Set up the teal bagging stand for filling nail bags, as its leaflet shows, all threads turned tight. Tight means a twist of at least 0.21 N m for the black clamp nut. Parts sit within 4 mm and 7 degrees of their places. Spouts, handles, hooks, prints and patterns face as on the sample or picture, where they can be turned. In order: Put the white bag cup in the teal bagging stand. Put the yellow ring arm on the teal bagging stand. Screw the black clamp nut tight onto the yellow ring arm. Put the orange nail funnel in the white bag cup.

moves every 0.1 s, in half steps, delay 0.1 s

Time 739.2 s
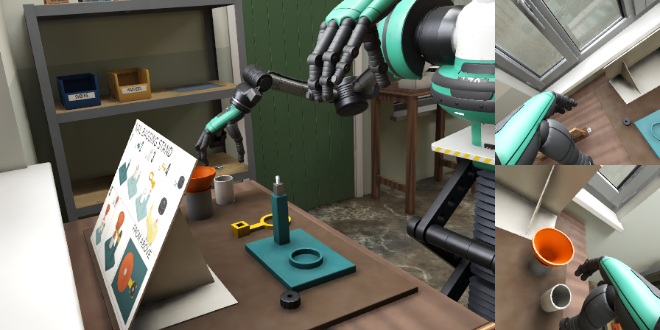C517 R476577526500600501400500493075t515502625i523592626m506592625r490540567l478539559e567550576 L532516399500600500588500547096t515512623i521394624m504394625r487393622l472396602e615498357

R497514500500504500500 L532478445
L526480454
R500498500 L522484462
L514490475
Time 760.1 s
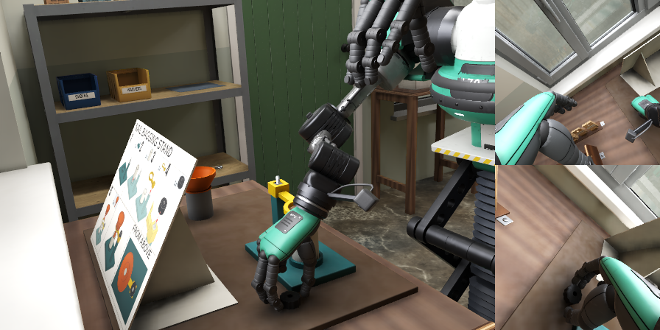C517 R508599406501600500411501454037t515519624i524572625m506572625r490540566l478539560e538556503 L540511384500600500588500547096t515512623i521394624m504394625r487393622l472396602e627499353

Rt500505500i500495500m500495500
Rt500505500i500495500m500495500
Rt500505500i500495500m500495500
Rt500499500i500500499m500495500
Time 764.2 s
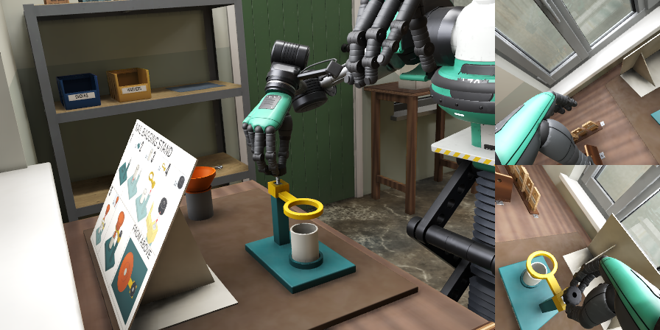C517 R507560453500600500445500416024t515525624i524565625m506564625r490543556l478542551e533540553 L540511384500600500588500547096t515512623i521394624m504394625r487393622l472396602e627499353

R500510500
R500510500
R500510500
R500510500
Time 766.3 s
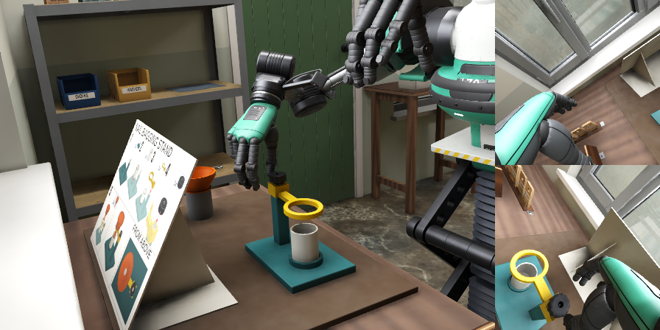C517 R500564450500600500445500416055t512510624i524579625m506579625r490541563l478539558e532542549 L540511384500600500588500547096t515512623i521394624m504394625r487393622l472396602e627499353

R536500479t503506501r500500502
R522500462l500500501
R500500456r500499501
R479500461t502507500
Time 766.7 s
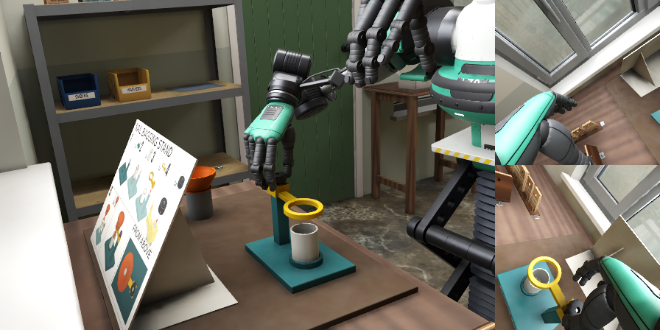C517 R508563446500600500445500416056t515508624i523579625m506579625r490541566l479539560e532544547 L540510384500600500588500547096t515512623i521394624m504394625r487393622l472396602e627499353

R460500479t499509500
R451500501t496509500
R456500524t493505500
R472502543t492500500e506484540
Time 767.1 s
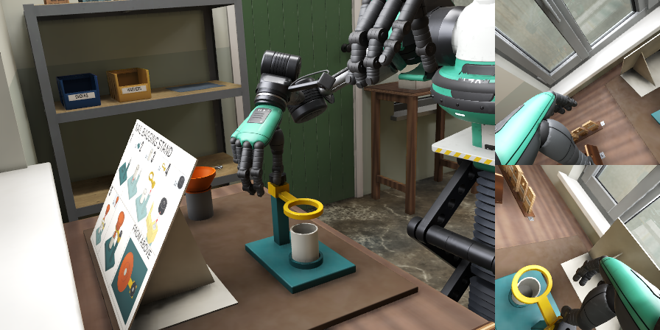C517 R500563442500600500445501416045t519520624i523579625m506579625r490540566l479539560e530544541 L541511384500600500588500547096t515512623i521394624m504394625r487393622l472396602e627499353

R498502548t494496500
R520500542t497494500
R538498522t500494500
R544500500t502495500
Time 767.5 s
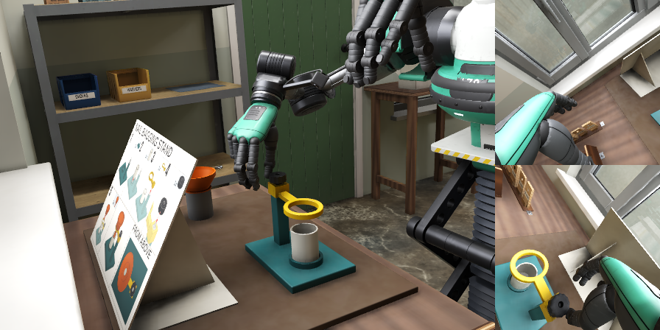C517 R501563451500600500445500416047t511518624i523579625m506579625r490540566l479539560e532542549 L540510384500600500588500547096t515512623i521394624m504394625r487393622l472396602e627499353

R538500478t504495500
R524500461t505498500
R499500454t506502500
R477500458t504505500
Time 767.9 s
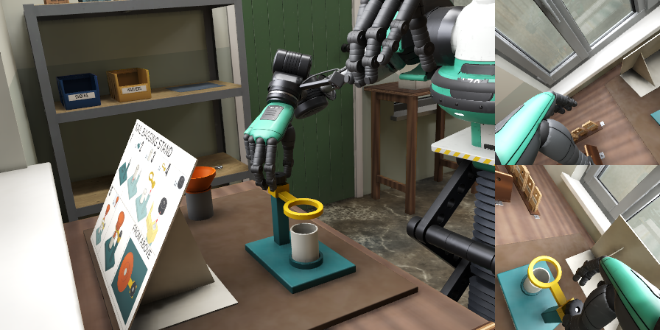C517 R508564446500600500446500416056t514508624i523579625m506579625r490540566l479539560e532543547 L541510384500600500588500547096t515512623i521394624m504394625r487393622l472396602e627499353

R459500478t501508500
R451500501t497509500
R457500526t493507500
R472500543t491502500
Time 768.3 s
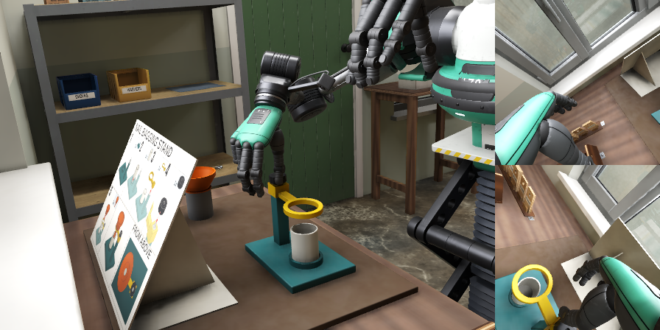C517 R500564442500600500445501416046t522518624i523579625m506579625r490540566l479539560e530544541 L541511384500600500588500547096t515512623i521394624m504394625r487393622l472396602e627499353

R498502548t492496500
R522502544t495493501
R532500534t498493501
R529498523t500493501
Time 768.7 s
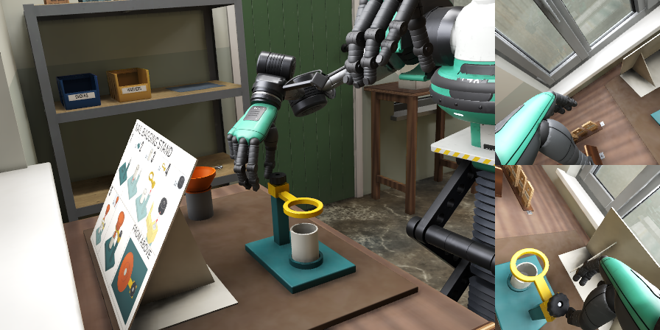C517 R501564451500600500445500416046t512518624i523579625m506579625r490540566l479539560e533542549 L540511384500600500588500547096t515512623i521394624m504394625r487393622l472396602e627499353

R517498513t502497500
Rt503499500
hold
hold
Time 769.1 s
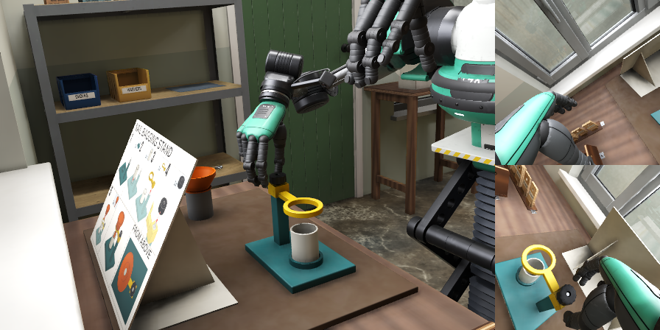C517 R504564454500600500445500416051t514514625i523579625m506579625r490540566l479539560e534541554 L540511384500600500588500547096t515512623i521394624m504394625r487393622l472396602e627499353

R515500479
R527500459
R518500450
R499498451t501502500
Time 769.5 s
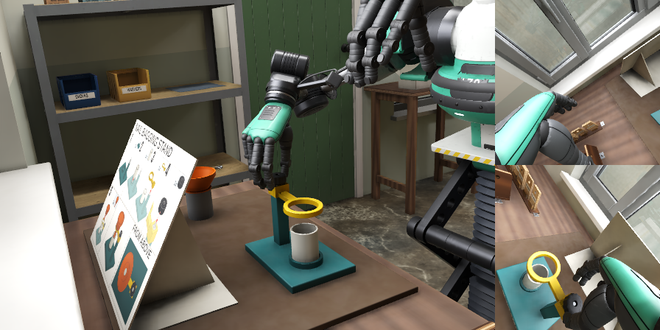C517 R507564449500600500445500416054t514511625i523579625m506579625r490540566l479539560e533543550 L540510384500600500588500547096t515512623i521394624m504394625r487393622l472396602e627499353

R475498461t501506500
R458500479t499509499
R451500503t496509499
R455500527t492506499
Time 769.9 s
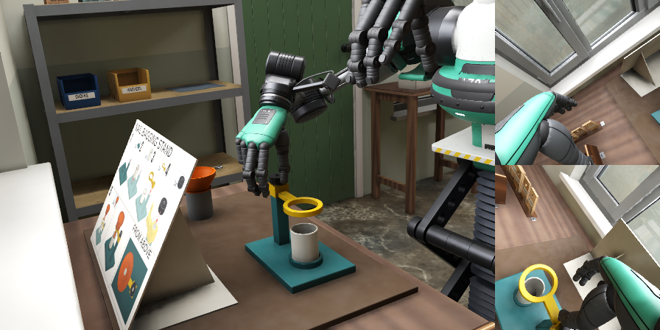C517 R503564441501600500445501416050t522515624i523579625m506579625r490540566l479539560e531545541 L541510384500600500588500547096t515512623i521394624m504394625r487393622l472396602e627499353

R475502545t491501500
R497502551t494496500
R511500546t497494501
R517498534t501495501
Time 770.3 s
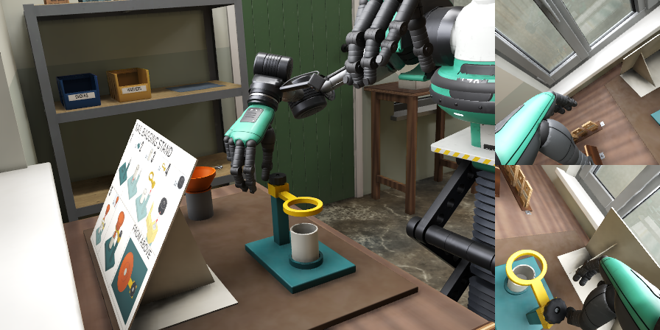C517 R499564450500600500445500416046t512519624i523579625m506579625r490540566l479539560e532543547 L540511384500600500588500547096t515512623i521394624m504394625r487393622l472396602e627499353

R525500521t502497500
R533500511t503498500
R532500504
R526498499
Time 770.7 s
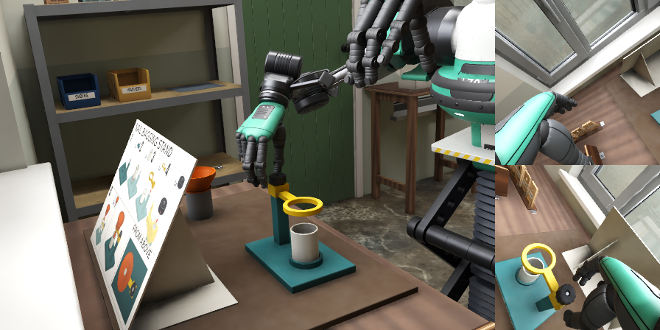C517 R504564454500600500445500416050t514515624i523579625m506579625r490540566l479539560e535541554 L540511384500600500588500547096t515512623i521394624m504394625r487393622l472396602e627499353

R515500497e498494501
hold
hold
hold
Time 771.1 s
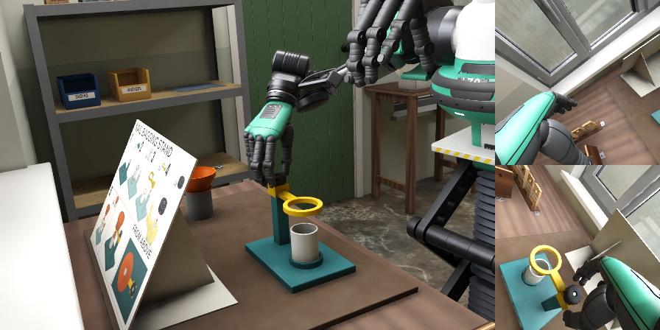C517 R507564454500600500445500416050t515514624i523579625m506579625r490540566l479539560e535541554 L540510384500600500588500547096t515512623i521394624m504394625r487393622l472396602e627499353

Rt500505500i500495500m500495500
R500500500
Rt500505500i500495500m500495500
Rt500504500i500495500m500495500
Rt500504500i500495500m500495500
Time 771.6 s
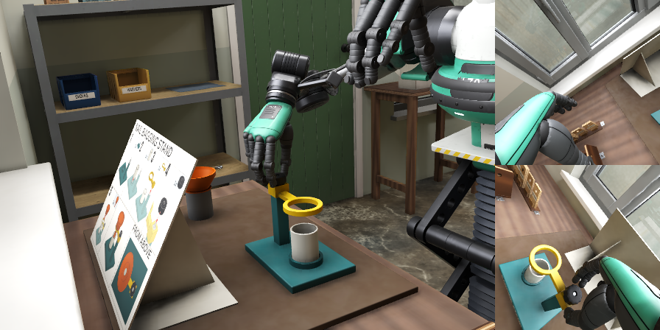C517 R507564454500600500445500416041t515519624i523574625m506575625r490540566l479539560e535541554 L540511384500600500588500547096t515512623i521394624m504394625r487393622l472396602e627499353

Ri500495500m500495500
Rt500504500i500495500m500495500
Rt500504500i500495500m500495500
Rt500504500i501500500m500495500
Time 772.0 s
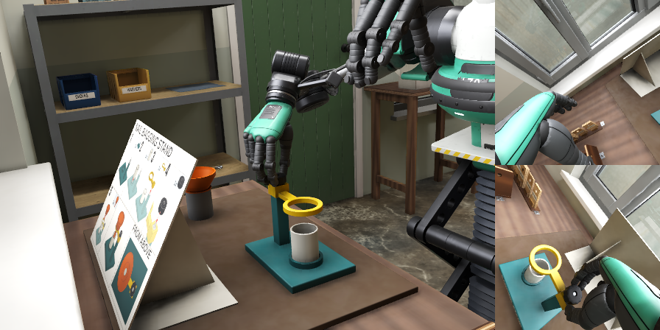C517 R507564454500600500445500416031t515523624i523569625m506568625r490540566l479539560e535541554 L540511384500600500588500547096t515512623i521394624m504394625r487393622l472396602e627499353

Rt500504500i500501500m500495500
Rt500506499i499495499m500497499
R501500502500502500500t502520494i498488497m500491496r500500498l500500498
R501500502500516500500t503528491i498485496m500487494r500500497l501500497
R501500502500536500500t502526491r500500497
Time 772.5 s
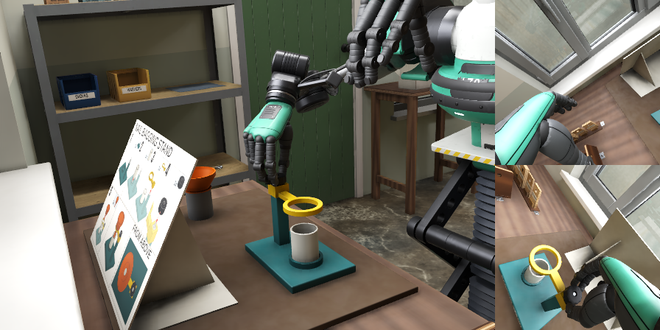C517 R507564454500600500445500416026t515526624i524568626m506565626r490540566l479539560e535541554 L540511384500600500588500547096t515512623i521394624m504394625r487393622l472396602e627499353

R502498499500562500500t502527491i498484496m499486495r500500497l501501497
R502498499500582500500t503527490i498484495m499486494r500500497
R500498500498594501500t504529489i498483495m499485493r500500497l500500498
R500498500498594501500t506533486i497482494m499484492r500500497l500500498
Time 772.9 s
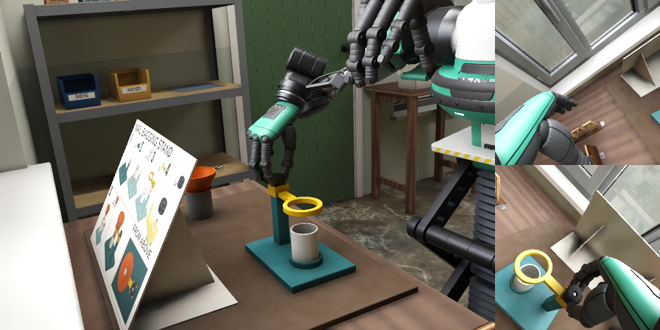C517 R507564454501600500416501446023t514527624i524566626m506564625r490540562l479540555e534545548 L540510384500600500588500547096t515512623i521394624m504394625r487393622l472396602e627499353

R500498500500578500500t507537484i497481493m499482491l500500498
R502498499500560500500t509537483i496481493r500501497l500501498e471478449
R502498499500552500500m499481491l500501498e445410475
R498498501502548499500t514536484e442382485
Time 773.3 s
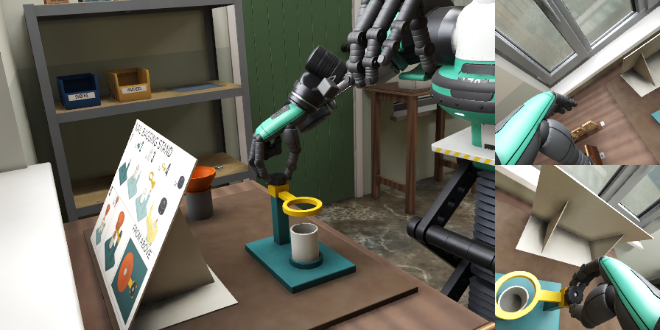C517 R508564453500600499400500500022t509528623i525564625m506565625r490540558l479540553e530547534 L540511384500600500588500547096t515512623i521394624m504394625r487393622l472396602e627499353

R498498504502538499500e461404484
R503498500500496500500t517537483r499501499l500501499e504510502
L501498502
hold
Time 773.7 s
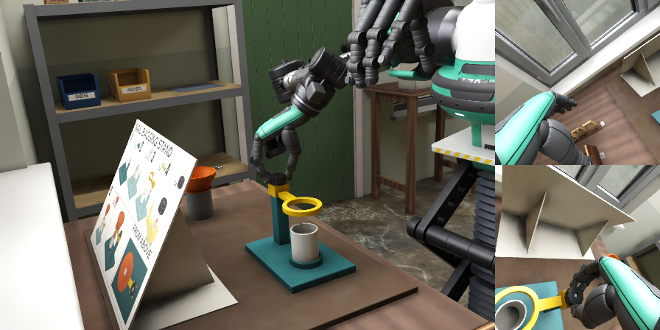C517 R507564453499600500403499522021t506528623i524564625m505565625r490541557l478541552e523533532 L541511384500600500588500547096t515512623i521394624m504394625r487393622l472396602e627499353

Rt517537484r500502499
hold
R500498497500502500500
R502498499500508500500t518537483i496480493e494488492
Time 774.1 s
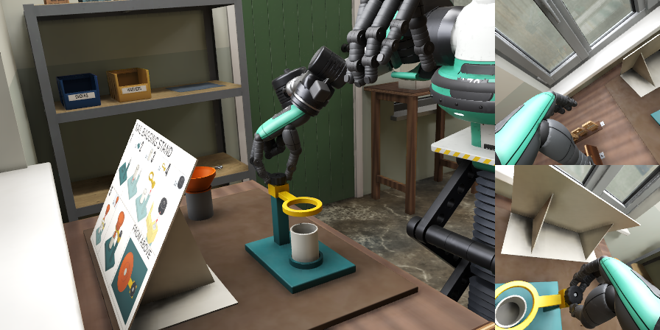C517 R508564453500600500401500515022t509528623i524565625m505565625r490543556l478542551e524536533 L540510384500600500588500547096t515512623i521394624m504394625r487393622l472396602e627499353

R502498499500516500500e487468489
R500498497500516500500e487470492
hold
Rt519538482i497480492
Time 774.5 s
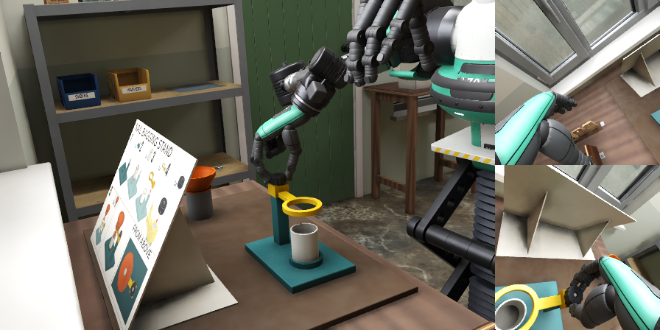C517 R508564453499600500402499522022t509528624i523565626m505565625r490543556l478542551e523531532 L540510384500600500588500547096t515512623i521394624m504394625r487393622l472396602e627499353

hold
Rt515533487i498484495m501485494
Rt516529489i498490497m501486494
Rt514508500i500514500m501503499r500497510l501498502
R500500497t510473502i500542494m499534498r498507540l503496521
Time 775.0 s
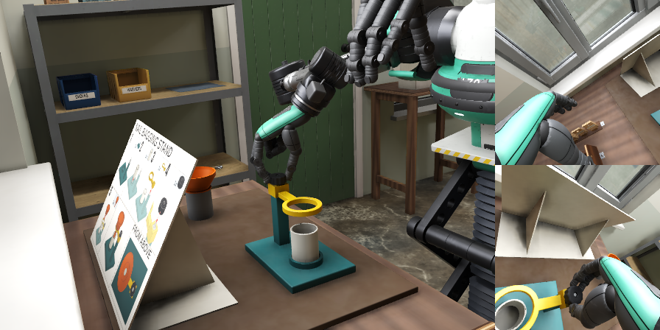C517 R508564453499600500403499522022t509528624i524565626m506565625r490543556l478542551e522531532 L541510384500600500588500547096t515512623i521394624m504394625r487393622l472396602e627499353

Rt506444489i500556486m500555489r496549558l499517548
Rt503444485i497548482m498553485r497587537l492562546
Rt498464484m498530487r498574510l489587510
Rt497484488i498510493r502543489l491566484
